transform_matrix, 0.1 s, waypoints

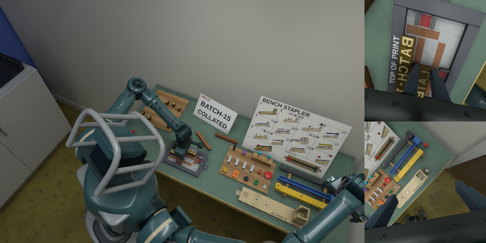R 531 -517 384, 29 -5 -96, -20 -98 -1, 110. L 383 79 34, 1 0 -100, -92 -40 -1, 21. Base. Camera -37 -395 1203, 38 45 -81, 76 -65 1
right matrix: 0.937 -0.200 0.286 0.531 -0.193 -0.980 -0.053 -0.517 0.291 -0.005 -0.957 0.384; gripper: 0.110
left matrix: 0.400 -0.917 0.007 0.383 -0.917 -0.400 -0.003 0.079 0.006 -0.005 -1.000 0.034; gripper: 0.021
base: 0.000 0.000 0.000

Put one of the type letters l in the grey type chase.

right matrix: 0.937 -0.200 0.286 0.531 -0.193 -0.980 -0.053 -0.517 0.291 -0.005 -0.957 0.383
left matrix: 0.404 -0.915 0.007 0.382 -0.915 -0.404 -0.004 0.080 0.006 -0.005 -1.000 0.032; gripper: 0.000
base: 0.000 0.000 0.001
